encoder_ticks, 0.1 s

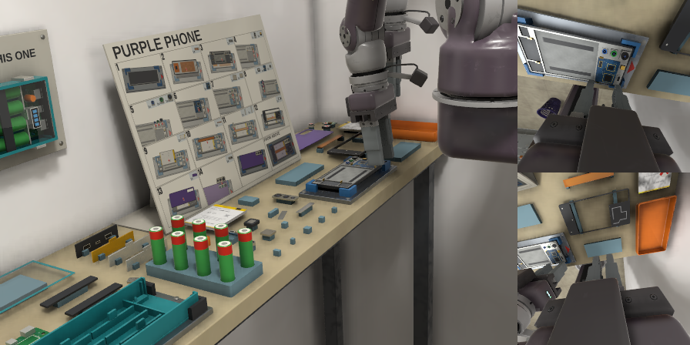R joints 12 18 22 117 0 24 -12, 370 -256 127, -1 0 -100, 0 -100 0, 12. L joints -44 42 23 90 11 32 35, 326 -102 42, -14 0 -99, 0 -100 0, 36. Torso joints 772. Base. Camera -137 954 394, 54 -78 -31, -83 -55 -7
2186,2256,2293,3378,2049,2316,1912,12,1544,2521,2306,3069,2171,2412,2446,36,772,0,0,2048

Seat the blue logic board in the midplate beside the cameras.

2185,2256,2293,3378,2049,2316,1912,12,1545,2511,2304,3075,2168,2419,2442,36,772,0,0,2048
